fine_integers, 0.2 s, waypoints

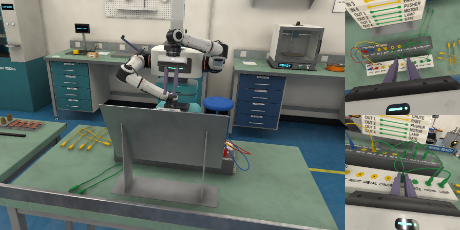R 568 22 71, 91 1 -42, 1 -100 0, 13. L 612 56 312, 32 -1 -95, 0 -100 1, 30. Base. Camera 1823 280 725, -91 -15 -39, -18 98 3
56845,2198,7066,-26460,-113,-16848,1253,61197,5637,31182,30885,-6,5059,3038,0,0,0

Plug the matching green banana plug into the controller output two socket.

56856,2199,6975,-26556,-143,-16757,2653,61218,5631,31182,30884,-9,5060,3038,-2,-2,-1
